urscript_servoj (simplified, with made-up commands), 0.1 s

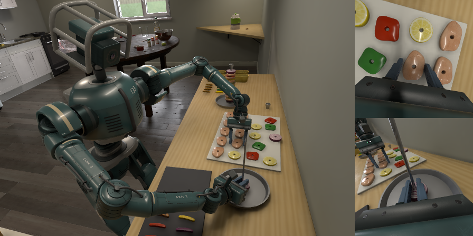R joints 69 8 -100 60 -8 24 -103, 543 158 44, 16 94 -30, 99 -16 0, 14. L joints 102 79 -125 97 -70 57 -67, 413 400 24, 9 -33 -94, -96 -26 0, 56. Torso joints 378. Base. Camera 764 -464 704, -56 67 -50, 80 60 -9
right: servoj([1.2044, 0.1464, -1.7457, 1.0392, -0.1389, 0.4201, -1.7928])
right: rq_move(222)
left: servoj([1.7815, 1.3792, -2.1834, 1.6846, -1.2234, 1.0010, -1.1758])
left: rq_move(125)
set_torso([0.378])
set_base([0.000, 0.000, 0.0000])

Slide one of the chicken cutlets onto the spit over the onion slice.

right: servoj([1.2038, 0.1306, -1.7755, 1.0111, -0.1444, 0.4225, -1.7745])
left: servoj([1.7803, 1.3731, -2.1823, 1.6794, -1.2206, 1.0003, -1.1759])
left: rq_move(132)
set_torso([0.377])
